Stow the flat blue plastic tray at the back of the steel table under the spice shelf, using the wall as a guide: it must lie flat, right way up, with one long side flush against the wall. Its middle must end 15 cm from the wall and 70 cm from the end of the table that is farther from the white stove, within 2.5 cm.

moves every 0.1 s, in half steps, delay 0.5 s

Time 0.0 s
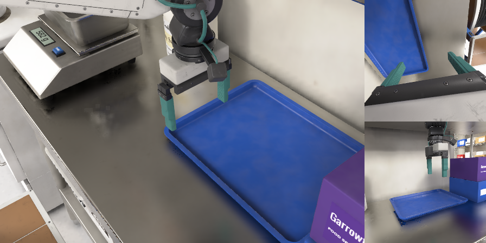C542 R496628394500600500420500440110

hold
R500506498500508500500
R500518496500520500500
R501530492500534500500
R501542490500548500500
R501552488500560500500
R500562486500570500500
R500566484500576500500
R502570484500580500500
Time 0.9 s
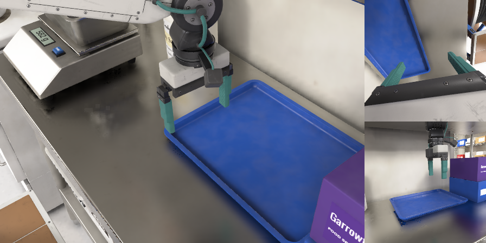C542 R496630394500600500414500449110

R502570484500582500500
R500568484500580500500
R500560484500572498500
R500554486500562500500
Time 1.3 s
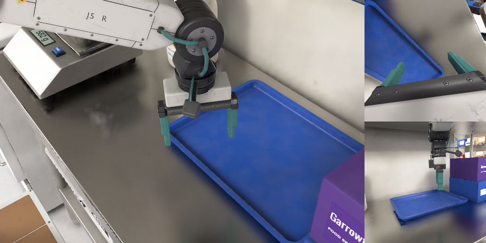C542 R496643391500600500400500495110

R501542490500550500500
R501532492500536500500
R500518496500522500500
hold
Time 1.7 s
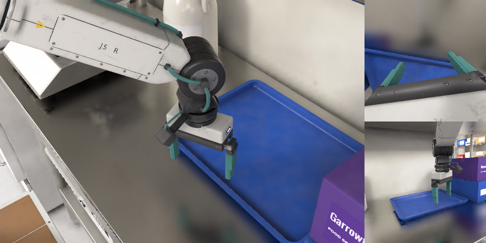C542 R496658387500600500416500554110

hold
R500502500
R500514500
R502526500
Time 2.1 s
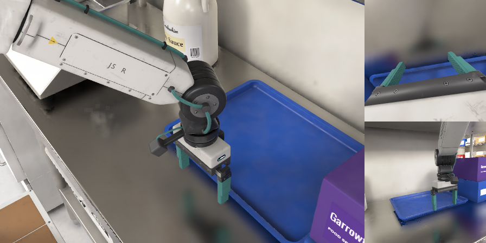C542 R497667385500600500439500579110

R511532509
R522532518
R527520523
R527504525
R530500535
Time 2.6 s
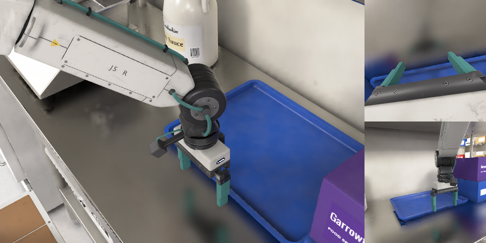C542 R497669385500600500441500581110

R537500544
R535500546500498498500
R529498539
R521498528
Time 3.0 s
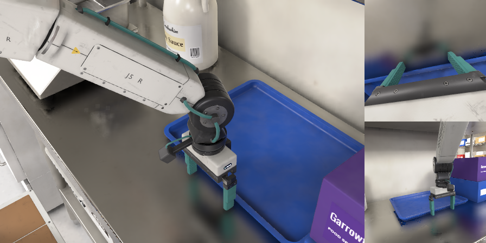C542 R501675388499600500441500580110

R514500517502500500500
R509500511
R507500509
R499500512
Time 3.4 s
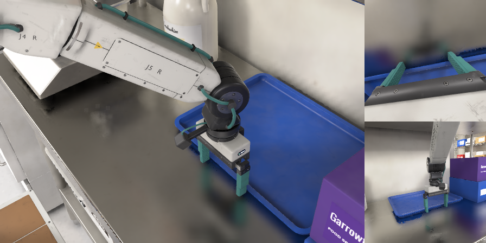C542 R508675397500600499440500580110

R492500517
R489500523
R489500523
R494500517
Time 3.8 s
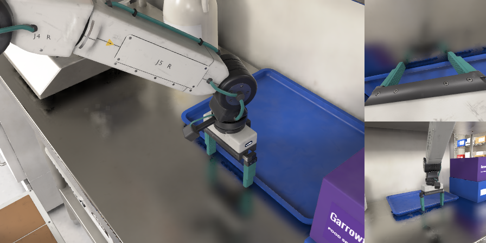C542 R511675402500600500440500580110

R499500508
hold
hold
R491498495
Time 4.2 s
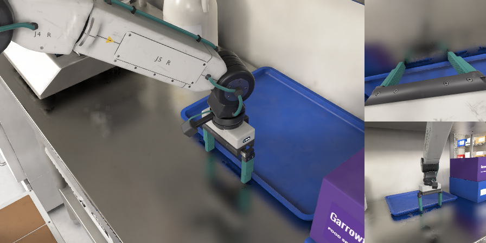C542 R510675405500600500440500580110

R478496486
R465484474
R456472467
R452452463
R452434463
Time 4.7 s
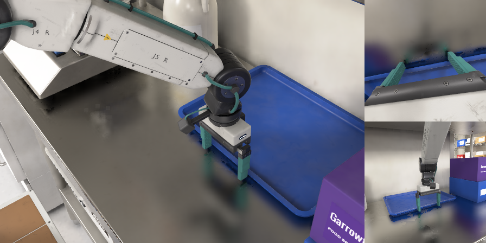C542 R509675406500600500440500580110

R456420467
R460414470
R469422477
R480438484
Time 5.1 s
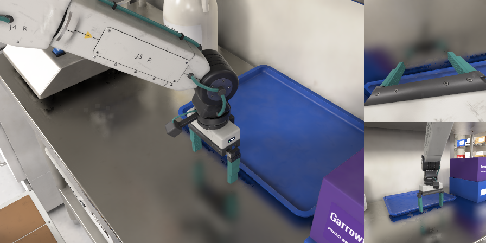C542 R502671401500600500440500580110

R491466493
hold
R500500500
hold
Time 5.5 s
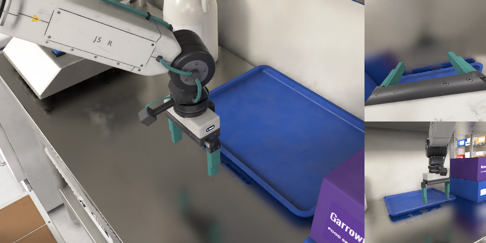C542 R492654394500600501440500580110

hold
hold
hold
hold
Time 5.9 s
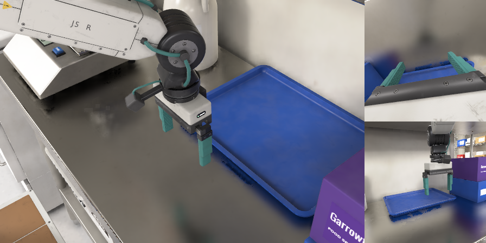C542 R489646392500600500440500580110

hold
hold
hold
hold
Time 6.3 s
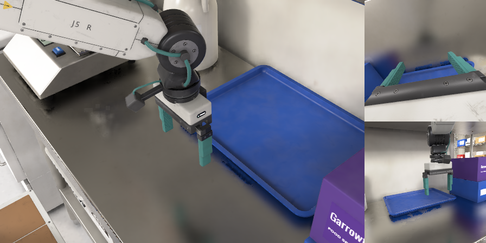C542 R489646392500600500440500580110

hold
hold
hold
hold
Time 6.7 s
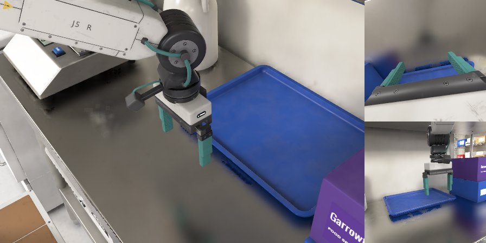C542 R489646392500600500440500580110

done
